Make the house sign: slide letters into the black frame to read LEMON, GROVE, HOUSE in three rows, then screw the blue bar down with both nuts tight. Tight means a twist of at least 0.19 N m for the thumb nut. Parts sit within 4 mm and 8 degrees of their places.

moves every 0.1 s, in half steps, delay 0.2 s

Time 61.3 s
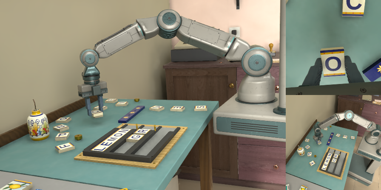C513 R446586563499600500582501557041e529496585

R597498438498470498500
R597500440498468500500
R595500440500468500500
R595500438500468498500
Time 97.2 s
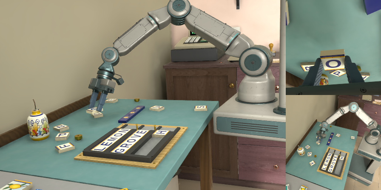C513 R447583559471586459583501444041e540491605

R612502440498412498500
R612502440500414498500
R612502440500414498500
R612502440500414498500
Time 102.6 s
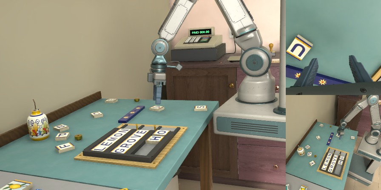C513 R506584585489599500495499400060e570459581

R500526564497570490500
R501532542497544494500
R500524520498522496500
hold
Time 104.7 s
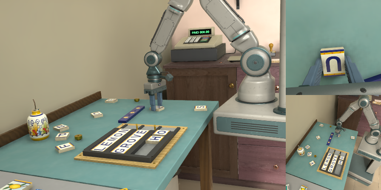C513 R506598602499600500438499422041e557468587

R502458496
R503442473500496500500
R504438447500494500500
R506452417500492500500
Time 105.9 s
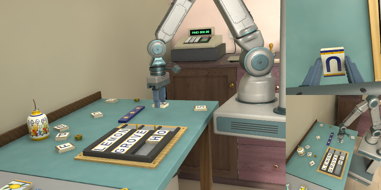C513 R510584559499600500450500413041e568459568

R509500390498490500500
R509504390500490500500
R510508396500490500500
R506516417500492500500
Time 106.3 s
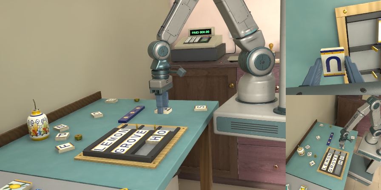C513 R512585537499600500457499410041e567460560

R503520443498494500500
R503516471
hold
hold
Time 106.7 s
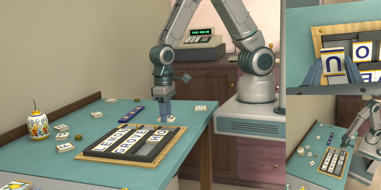C513 R513588524499600499461499408041e564463554

hold
hold
R500518500
R500536502
R500544502
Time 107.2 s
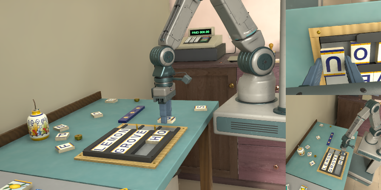C513 R513588524499600499461499408041e563463554

R500534498
R499518494
R496508486500500500510
R487502473500500500508
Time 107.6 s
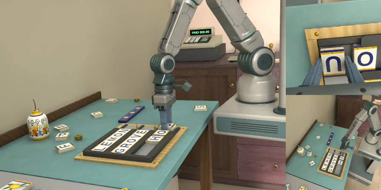C513 R513595524499600499461499408041e559466552

R481500458
R475498445
R475498441
R482498454
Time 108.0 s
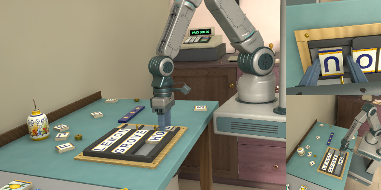C513 R510596517499600499461499408049e556469548

R491500473
hold
R498500498
hold
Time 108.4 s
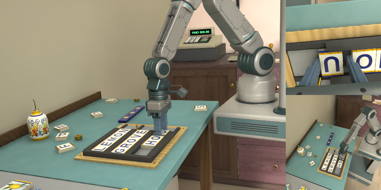C513 R507596509499600499461499408049e554471544

hold
hold
R500478502
R503458508
R518444530498498496500
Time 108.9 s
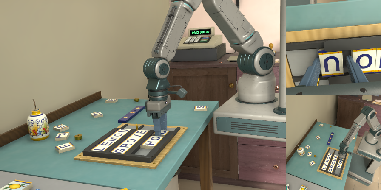C513 R507595509500600499461499408049e555470545

R535446556497496492511
R548462579497494488500
R557480588494494487500
R560494593494494485500
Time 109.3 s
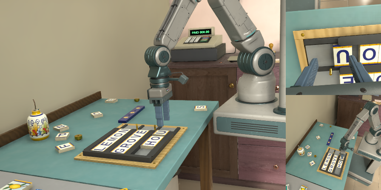C513 R512585519503600497463499407060e563463553

R560498595494492485500
R560500597496492484500
R560500595496492484500
R558500596496492484500
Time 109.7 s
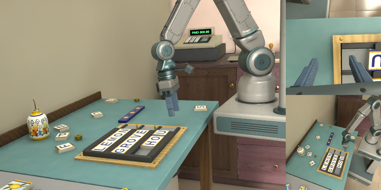C513 R524584538514599494468499405060e569459564

R560500595496492484500
R560500595496494484500
R560500595496494484500
R558500596498492484500
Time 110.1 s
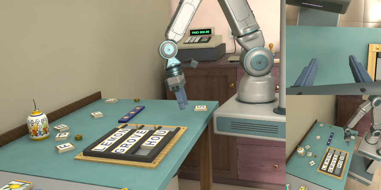C513 R534584555523597492472499404060e573457569

R560502595498492484500
R560504593498492484500
R558510592498494484500
R545520573498494486500
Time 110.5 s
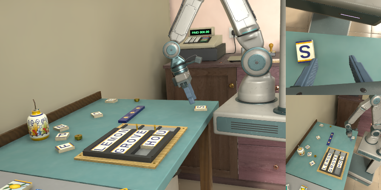C513 R547585577534594492478500403060e576456577

R528528549499496492500
R513520525
hold
hold
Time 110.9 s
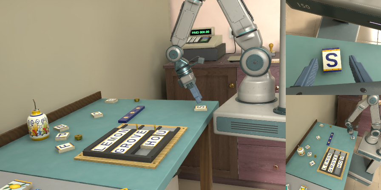C513 R554589588541591492480500402060e572458582

hold
R500500500500500498500
hold
hold
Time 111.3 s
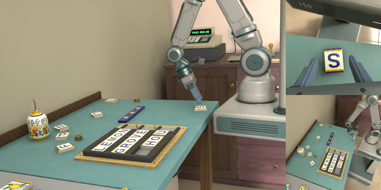C513 R554589588541591492480500402060e572458582

R500520500
R500540500
R500546500
R500534500
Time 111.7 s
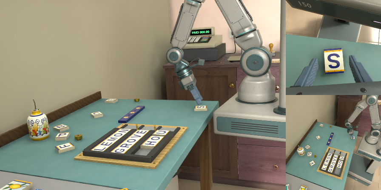C513 R554593588541591492480500402060e569460584

R502518500
R500506500
hold
R500500500500500500460
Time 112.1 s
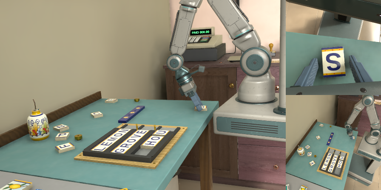C513 R554597588541591492480500402060e564463585

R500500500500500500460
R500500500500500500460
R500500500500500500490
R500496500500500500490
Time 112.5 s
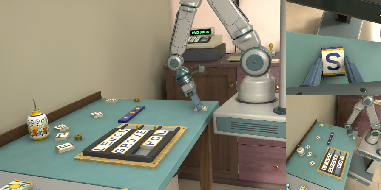C513 R554597588541591492480500402041e564463585

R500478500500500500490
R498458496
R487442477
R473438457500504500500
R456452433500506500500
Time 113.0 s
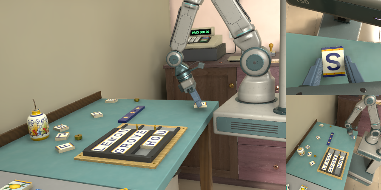C513 R553590587541591492480500402041e570459582

R446474420500508500500
R441490411500508500500
R439498409500510500500
R441500409498508500500
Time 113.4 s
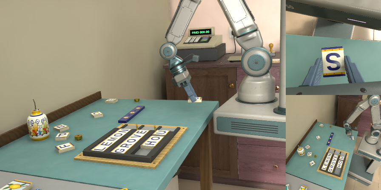C513 R543584572541591490476501403041e571458577

R441502411498508500500
R439500411498508500500
R439500411500510500500
R439500411500510500500
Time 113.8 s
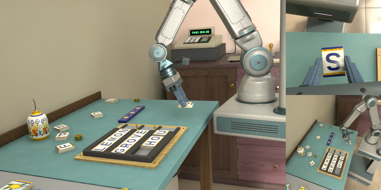C513 R532583553540591488470500405041e563462572

R441502411500508500500
R441504411498508502500
R443508414498508502500
R456514433498508500500
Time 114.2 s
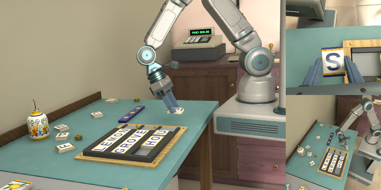C513 R520584535540591485465500407041e554467566

R470520455
R485516478
R495506493
hold
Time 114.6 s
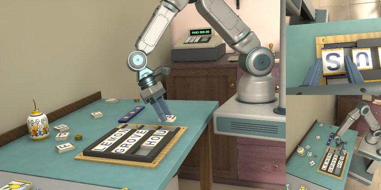C513 R513587524539590483461500408041e548472562

hold
hold
R500520500
R500538502500502502500
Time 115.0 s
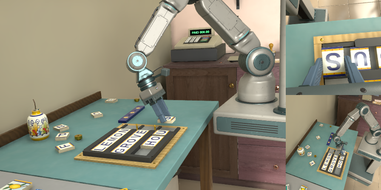C513 R513587524539591483461499408041e548472562

R500544502
R500532500
R499520494
R494510487500500500510
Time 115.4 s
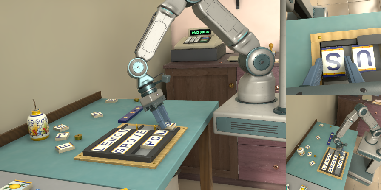C513 R513594524538591483460499408041e544476561

R486502471500500500508
R481502456
R477498444
R475498443
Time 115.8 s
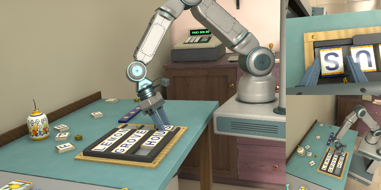C513 R511596519539591483460499408049e542478559

R481498456
R489500473
hold
R500500498
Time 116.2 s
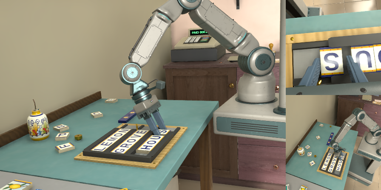C513 R507595510538591483460500408049e540481554

hold
hold
R500478502
R499458508
R488448534500500504500
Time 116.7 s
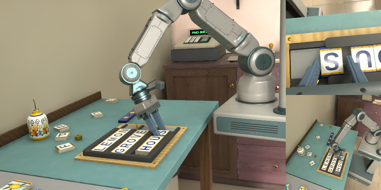C513 R507594510539591483460499408049e540481554

R477452563503500506511
R466468587505500509500
R462484599505500509500
R460496602505500511500
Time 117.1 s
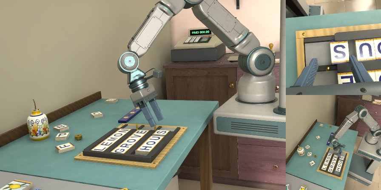C513 R503585520535592484460499408060e545475559

R458498606505500511500
R460498604505500511500
R460500604505500511500
R458500604505502511500
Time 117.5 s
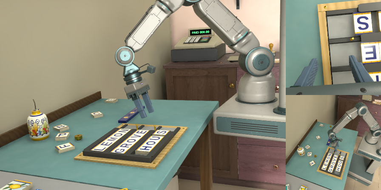C513 R494584541527595487460499408060e546474566

R458500604505500511500
R458500604505500511500
R460500604505500511500
R460500604505502511500
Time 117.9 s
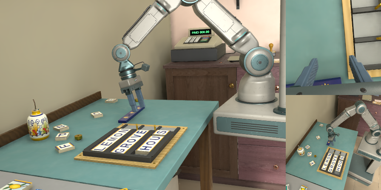C513 R486584562520598491460499408060e545475574

R460500604505502511500
R460500604505500511500
R458500604505500511500
R460500604505500511500
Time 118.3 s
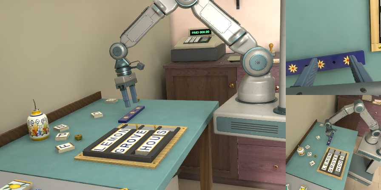C513 R477584582512599494460499409060e544477581

R460500604505500511500
R460500604505500511500
R460500604505502511500
R458500604507502511500
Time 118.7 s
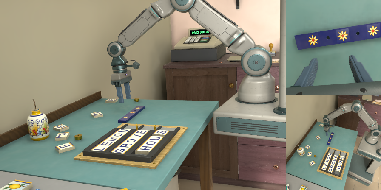C513 R469584603504600497460499409060e541481589

R458500604507500511500
R460500604505500511500
R460500604505500511500
R460500604506500513500
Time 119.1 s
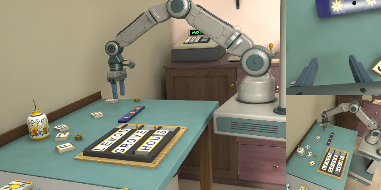C513 R461584624497600501459500409060e538488598

R458502602506500513500
R458506604505502511500
R461514597505502511500
R469524576505500509500
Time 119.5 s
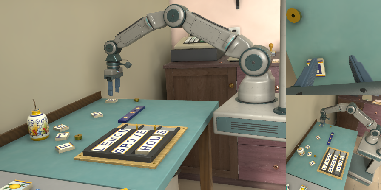C513 R452585645489599505459500409060e535499607

R480528551
R491520523
R497510508
R500500500500500502500
